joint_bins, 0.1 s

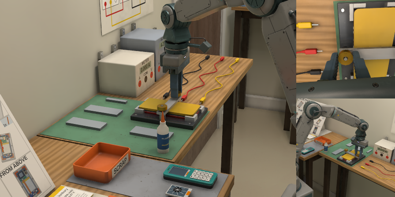R joints 6 20 -19 95 7 66 -37, 527 -171 56, 0 0 -100, -19 98 0, 27. Torso joints 316. Base. Camera -80 926 539, 50 -78 -37, -85 -53 -2

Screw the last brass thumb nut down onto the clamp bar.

123 129 121 128 131 128 166 38 128 128 128 128
